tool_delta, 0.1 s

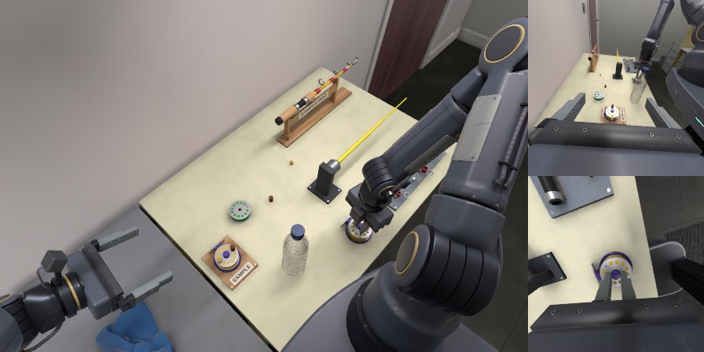R 236 836 417, 0 100 0, 53 0 -84, 15. L -227 604 246, 70 35 62, 67 -2 -74, 110. Base. Camera 882, -2 82 57, 100 2 0

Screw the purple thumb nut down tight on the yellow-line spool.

R500501500500500459515 L500500500500500500500 B500500500
